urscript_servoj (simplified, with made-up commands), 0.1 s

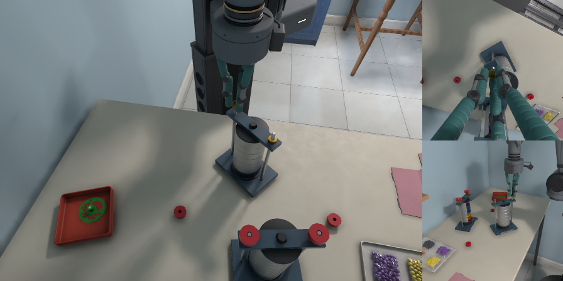R joints 37 11 0 128 -17 61 -87, 343 -278 231, 0 0 -100, -37 93 0, 16. Torso joints 797. Base. Camera 668 -539 657, -50 30 -81, 54 84 -2
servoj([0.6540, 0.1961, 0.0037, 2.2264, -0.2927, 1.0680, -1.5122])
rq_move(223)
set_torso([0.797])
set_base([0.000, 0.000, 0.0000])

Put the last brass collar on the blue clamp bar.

servoj([0.6525, 0.1984, 0.0141, 2.2388, -0.2846, 1.0413, -1.5047])
rq_move(237)
set_base([0.000, 0.000, -0.0001])
